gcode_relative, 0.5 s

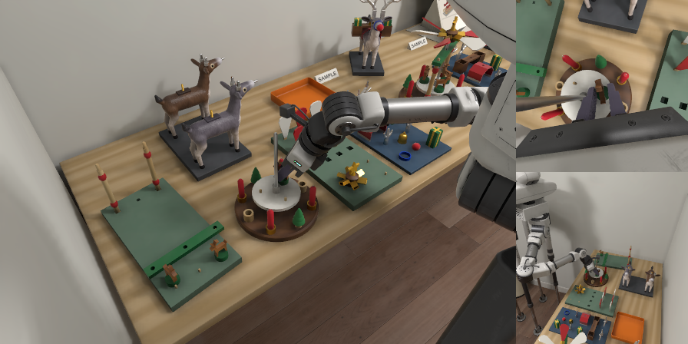R 637 127 90, 38 37 -85, 70 -71 0, 22. Base. Camera 43 370 679, 71 -22 -67, -33 -94 -4

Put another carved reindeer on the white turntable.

G91 G1 X0.7 Y-1.7 Z55.0 A-0.4 B0.2 C0.7 S21.6
